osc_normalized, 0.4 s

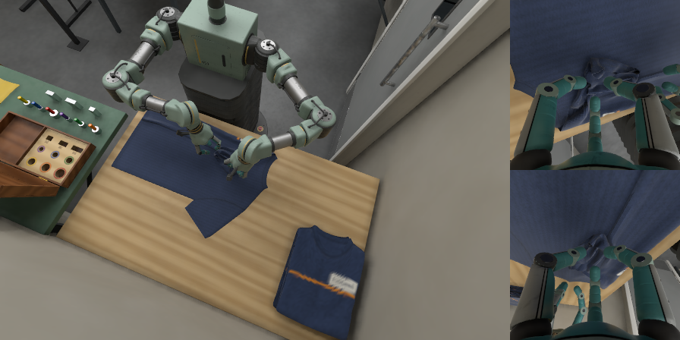R 434 118 889, 0 26 -97, -97 25 6, 31, tips 0 -24 146, 21 12 147, -20 12 147. L 474 257 889, 0 -26 -97, 29 -92 25, 32, tips 0 24 147, 21 -12 146, -21 -12 146. Base. Camera 774 414 1822, -32 -8 -94, -36 93 4

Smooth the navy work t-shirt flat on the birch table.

[0.032, 0.036, -0.107, 0.000, 0.000, 0.000, 0.70, 0.000, 0.011, -0.005, -0.014, -0.007, -0.002, 0.010, -0.008, -0.001, 0.024, -0.005, -0.099, 0.000, 0.000, 0.000, 0.68, 0.000, -0.015, -0.007, -0.009, 0.009, -0.001, 0.011, 0.006, -0.008, 0.000, 0.000, 0.000]
